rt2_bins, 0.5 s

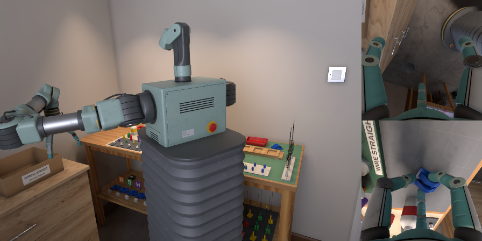R 529 -185 824, 0 0 -100, -17 99 0, 31, tips 0 -22 145, 22 11 146, -22 11 146. L 374 440 1038, 0 0 -100, 0 -100 0, 142, tips 0 82 147, 71 -41 147, -71 -41 147. Base. Camera -761 478 1446, 83 -48 -30, -52 -86 -5

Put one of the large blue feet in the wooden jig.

0 127 127 144 128 128 128 234 128 129 128 126 127 127 130 127 127 128 128 128 128 128 128 0 128 128 128 128 128 128 128 128 128 128 128 128
